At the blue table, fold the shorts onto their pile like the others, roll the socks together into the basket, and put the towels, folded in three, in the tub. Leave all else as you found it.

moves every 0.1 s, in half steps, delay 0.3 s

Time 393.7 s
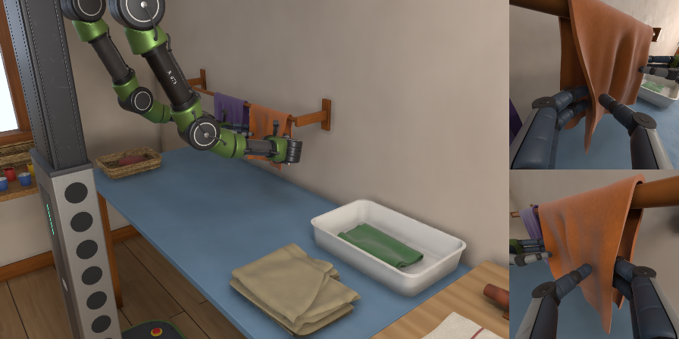C522 R518632661517514598599500483000t500492642i512510644m488509645e455593565 L492637696598514486486500401009t500513646i512486647m488488647e386592664

Rm500496500 Lt500495500i500505500m500505500
Rt500504500i500495500m500495500 Lt500494500i500505500m500506500
Rt500506500i500494500m500495500 Lt500493499i500506499m500507499
Rm500494500 Lt500498499i500507499m500508499
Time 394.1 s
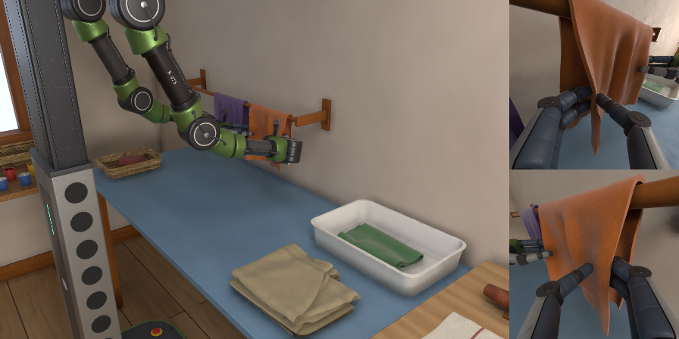C522 R518632661517514598599500483001t500491646i512509647m488509647e455593565 L492637696598514486486500401001t500509646i512491647m488492647e386592664

Rt500503499i500493499m500493499 Lt500498498i500508499m500504498
Rt500509496i500493497m500493497 Li500508499
Rt500520489i500484492m500484492 Lt500483492i500511494m500512494
Rt500530482i500477487m500477487 Lt500472486i500517490m500520490
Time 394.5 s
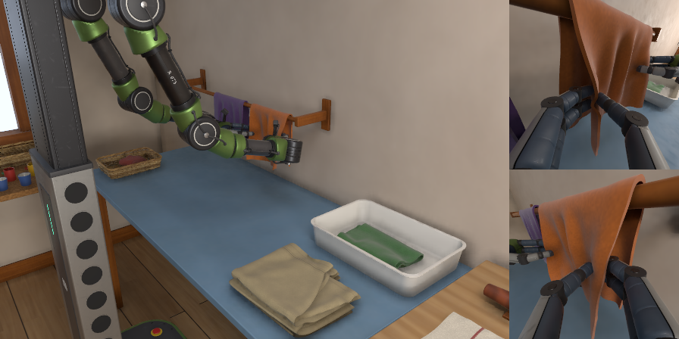C522 R518632661517514598599500483000t500492648i512508648m488507648e455593565 L492637696598514486486500401000t500511647i512493648m488493649e386592664

Rt500533479i500475486m500475486 Lt500466479i500523485m500526486
Li500523486
Rt500531480
hold
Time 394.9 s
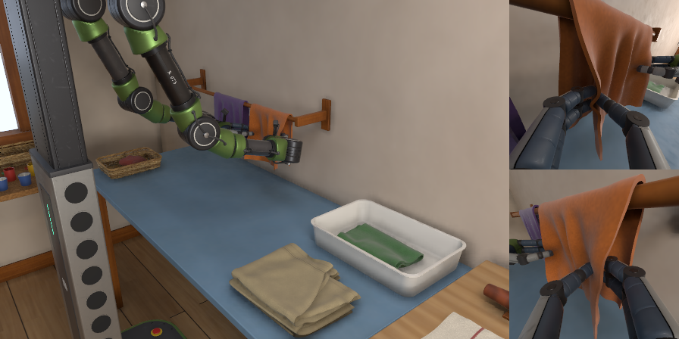C522 R518632661517514598599500483000t500494646i512506647m488505647e455593565 L492637696598514486486500401000t500508646i512494647m488494647e386592664

hold
hold
hold
hold
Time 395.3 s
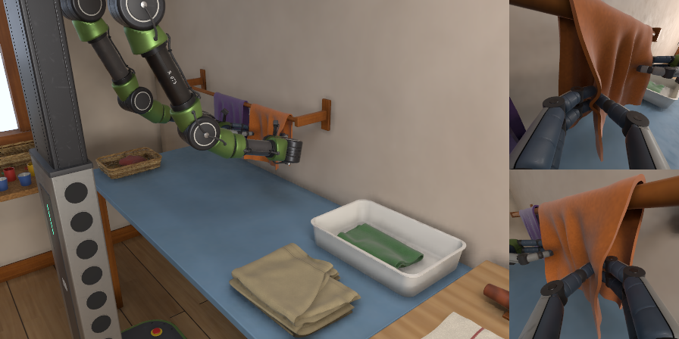C522 R518632661517514598599500483000t500494646i512506647m488505647e455593565 L492637696598514486486500401000t500508646i512494647m488494647e386592664

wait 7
R486494488500502500500 L483494489500498500500
R471488474502504500500 L466486481500496498500
R451478459502506498500 L446476470499492496500
R441468449504510499500 L435462462499490494500
R437456448507512497500 L431448458499486492500
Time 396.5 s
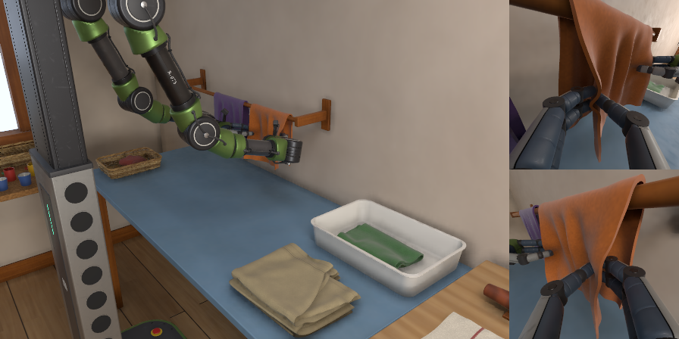C522 R517632661517514597598500482000t500494646i512506647m488505647e452594563 L491637695598514487487500401000t500508646i512494647m488494647e383593662

R438448451510516497500 L436438456499484490500
R444438455510516497500 L443430461499484490500
R449434460510516497500 L451426465499484490500
R455428465508514497500 L456422469501488492500
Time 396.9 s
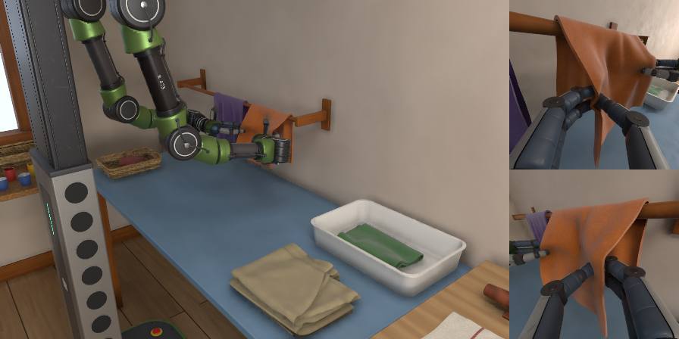C522 R508627652523512597597499477000t500494646i512506647m488505647e436599554 L480631689599511493493500400000t500508646i512494647m488494647e369599647

R458424470508510497500 L458420470501490492500
R460420470508508497500 L462416472501492492500
R462418472508508497500 L464414472499490490500
R464416472508508497500 L465412475499490490500
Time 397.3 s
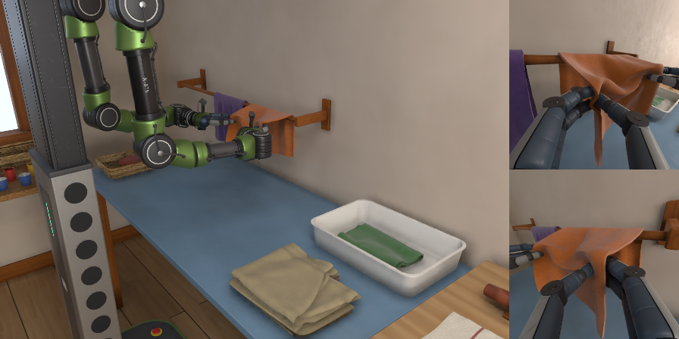C522 R500615646532506594595500468000t500494646i512506647m488505647e421600546 L472618683600506502502500400000t500508646i512494647m488494647e358600635

R465414475507508497500 L465412475499492492500
R467412477507508497500 L467410477501494494500
R467412479504508499500 L469408477501494496500
R469412479 L471406478500494498500
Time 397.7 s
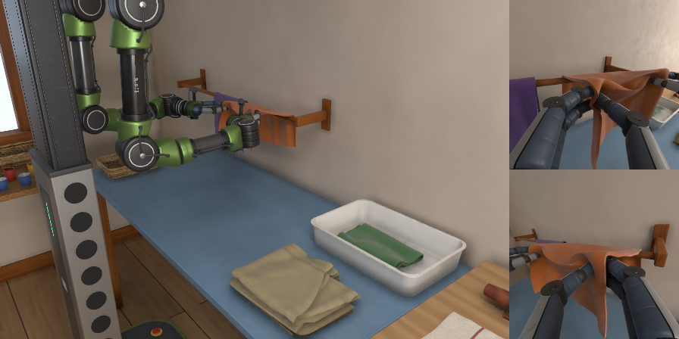C522 R493601641537502593593500463000t500494646i512506647m488505647e412599541 L466603679600502508508500400000t500507646i512494647m488494647e351599627

R469412477500504500500 L471406478
R467414477500504500500 L469410475500496498500
R463420474500506500500 L466418473500496498500
R458428470502502498500 L458426470
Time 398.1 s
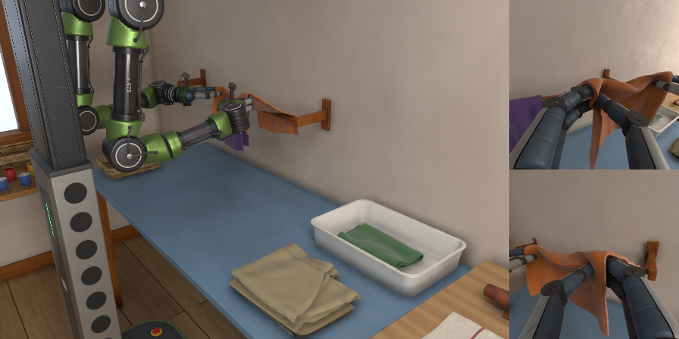C522 R488586637541500591591500459000t500494646i512506647m488505647e406597538 L461587676599500512512500401000t500507646i512494647m488494647e346598622

R451436463 L451434465500500500500
R447446460502496498500 L445444462500504500500
R445456460500496500500 L445454462
R453468465500496500500 L452466467502504498500
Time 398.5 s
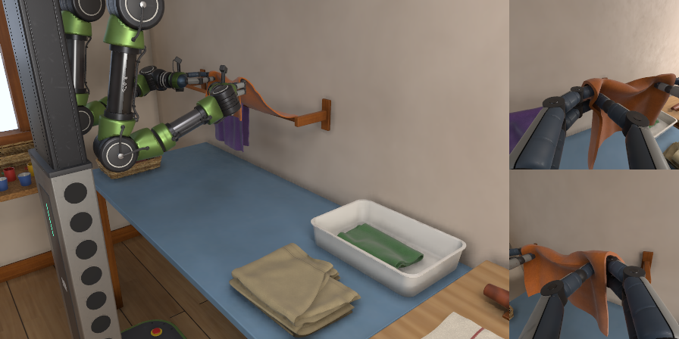C522 R482572633543501590590500457000t500494646i512506647m488505647e400596535 L455573671599500514514499401000t500507646i512494647m488494647e343596617

R464478472 L462474472
R478488483 L476486482500502498500
hold
hold
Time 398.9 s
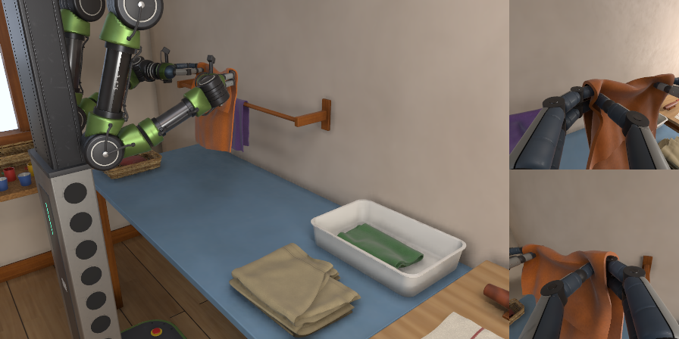C522 R473565626541500591591500459000t500494646i512506647m488505647e393593532 L446566665599500512512500401000t500507646i512494647m488494647e340594610

hold
hold
hold
hold
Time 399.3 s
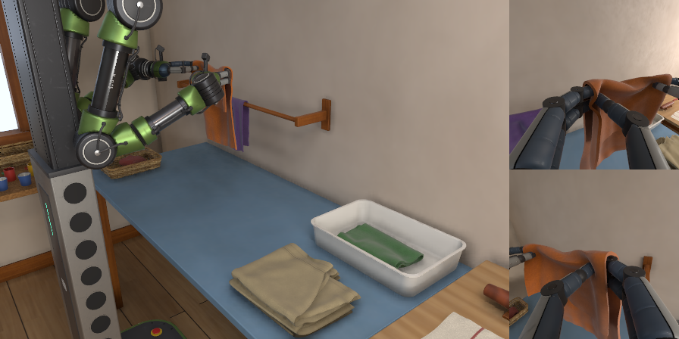C522 R471564625541500591591500459000t500494646i512506647m488505647e391592532 L443564663599500511511500401000t500507646i512494647m488494647e339593608

R500500500
hold
hold
hold
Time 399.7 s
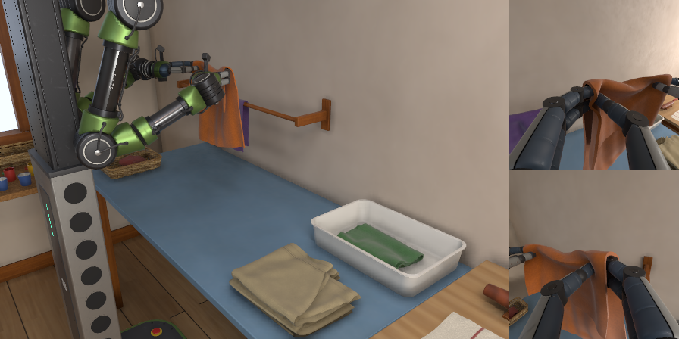C522 R471564625541500591591500459000t500494646i512506647m488505647e391592532 L444564663599500511511500401000t500507646i512494647m488494647e339593608

hold
hold
hold
hold
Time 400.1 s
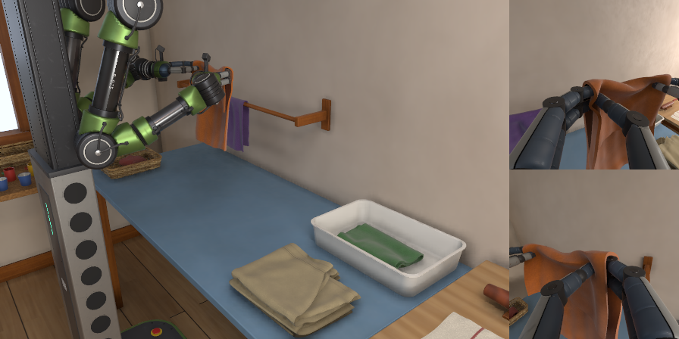C522 R472564625541500591591500459000t500494646i512506647m488505647e391592532 L444564663599500511511500401000t500507646i512494647m488494647e339593608

hold
hold
hold
hold
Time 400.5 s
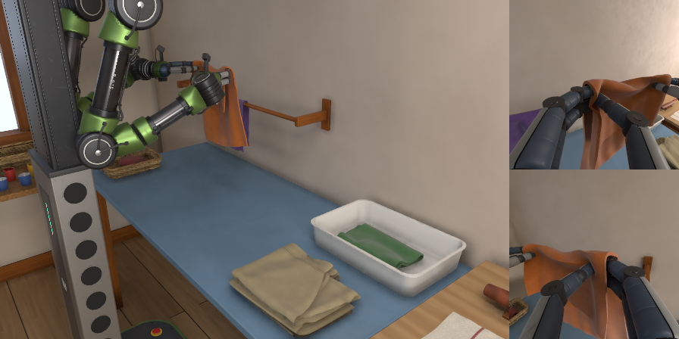C522 R472564625541500591591500459000t500494646i512506647m488505647e391592532 L444564663599500511511500401000t500507646i512494647m488494647e339593608

hold
hold
hold
hold
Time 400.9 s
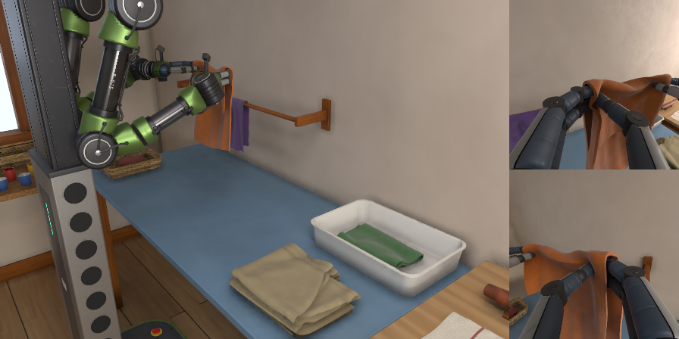C522 R472564625541500591591500459000t500494646i512506647m488505647e391592532 L444564663599500511511500401000t500507646i512494647m488494647e339593608

hold
R495520495496496501500 L494516497501502504500
R491538493493494503500 L494522497501504504500
R491538493
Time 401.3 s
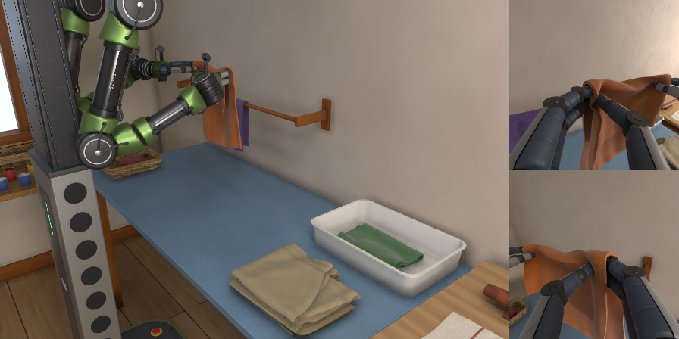C522 R472564625541500591591500459000t500494646i512506647m488505647e391592532 L444564663599500511511500401000t500507646i512494647m488494647e339593608

L498506500500502502500
hold
hold
hold
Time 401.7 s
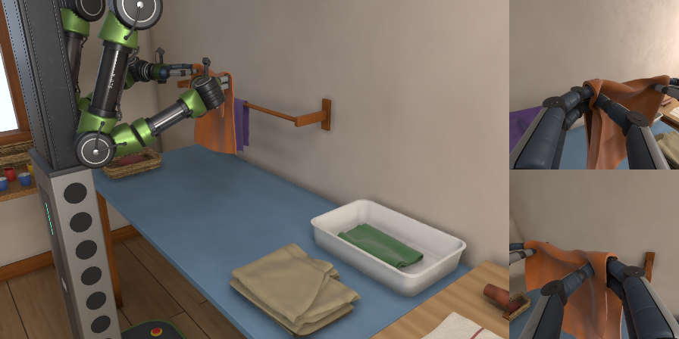C522 R471570624539503592592500461000t500494646i512506647m488505647e390592532 L443567663600501509509500400000t500507646i512494647m488494647e339593608

hold
hold
hold
hold
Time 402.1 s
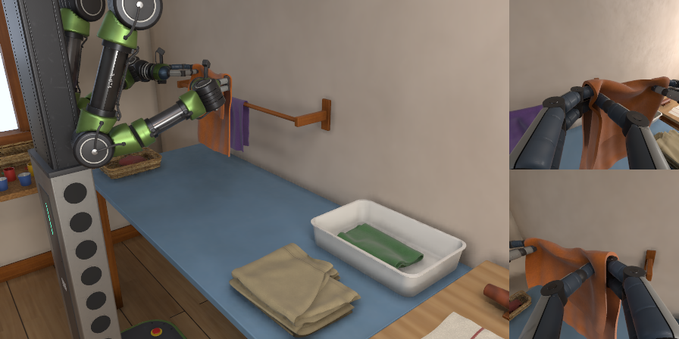C522 R470570624538503592592500462000t500494646i512506647m488505647e390592532 L443567663600502509509500400000t500507646i512494647m488494647e340593608

hold
hold
hold
hold
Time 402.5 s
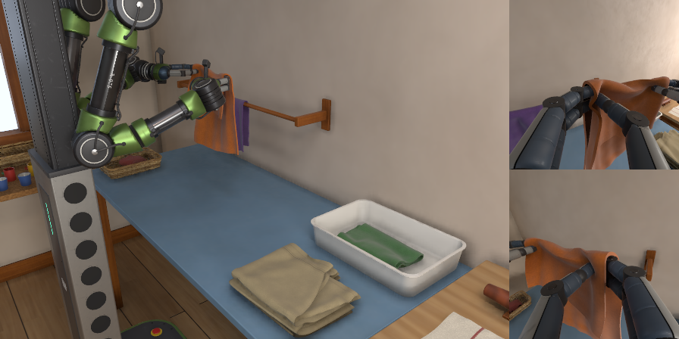C522 R470570624538503592592500462000t500494646i512506647m488505647e390592532 L443567663600502509509500400000t500507646i512494647m488494647e340593608

hold
hold
hold
hold
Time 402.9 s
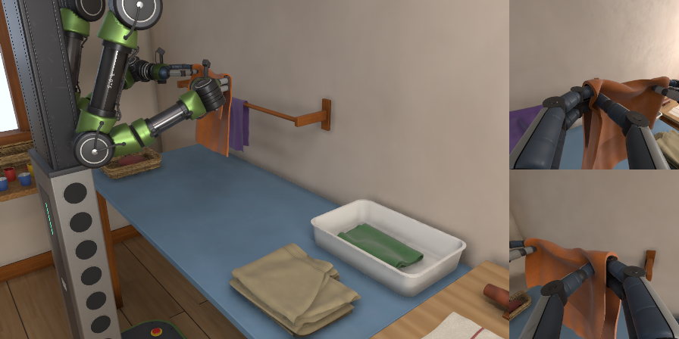C522 R470570624538503592592500462000t500494646i512506647m488505647e390592532 L443567663600502509509500400000t500507646i512494647m488494647e340593608

hold
hold
hold
hold
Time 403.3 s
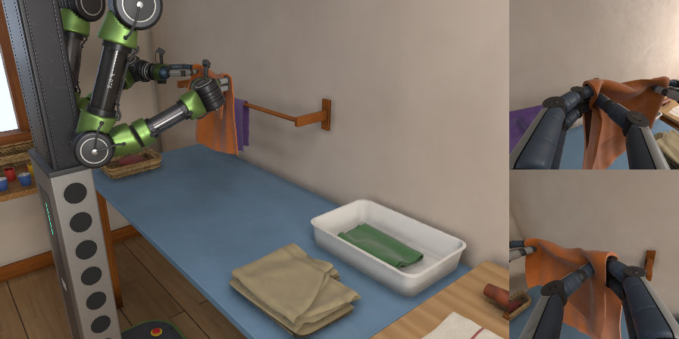C522 R470570624538503592592500462000t500494646i512506647m488505647e390592532 L443567663600502509509500400000t500507646i512494647m488494647e340593608

hold
hold
hold
hold
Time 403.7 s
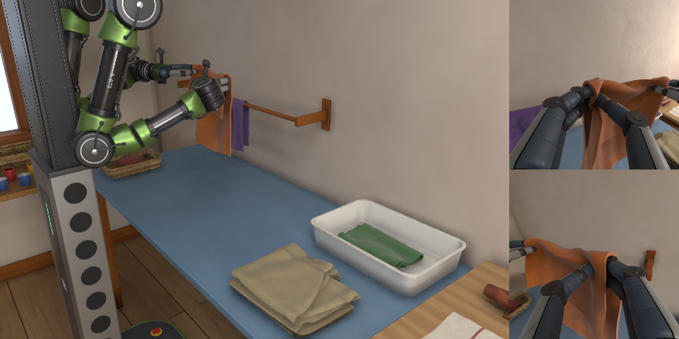C522 R470570624538503592592500462000t500494646i512506647m488505647e390592532 L443567663600502509509500400000t500507646i512494647m488494647e340593608

hold
hold
hold
hold
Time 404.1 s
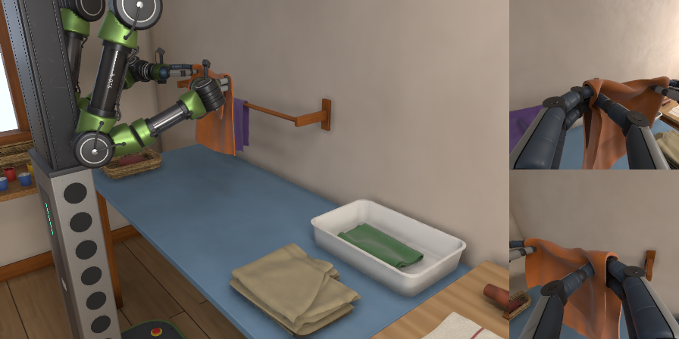C522 R470570624538503592592500462000t500494646i512506647m488505647e390592532 L443567663600502509509500400000t500507646i512494647m488494647e340593608

hold
hold
hold
hold
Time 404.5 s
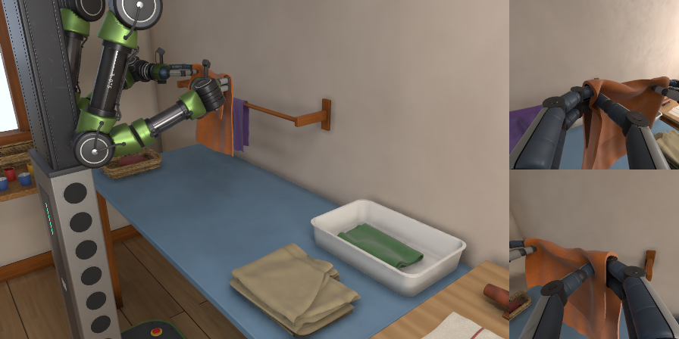C522 R470570624538503592592500462000t500494646i512506647m488505647e390592532 L443567663600502509509500400000t500507646i512494647m488494647e340593608

hold
hold
hold
hold
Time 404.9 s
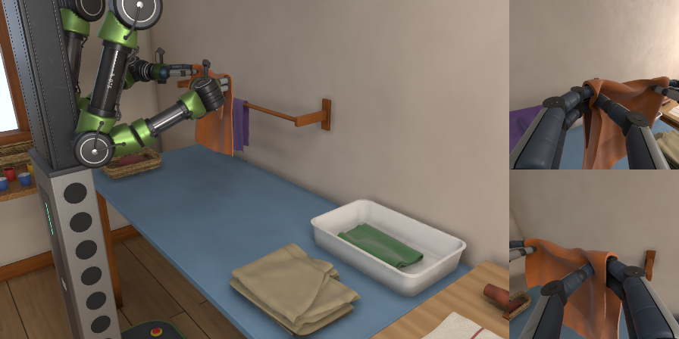C522 R470570624538503592592500462000t500494646i512506647m488505647e390592532 L443567663600502509509500400000t500507646i512494647m488494647e340593608

hold
hold
hold
hold
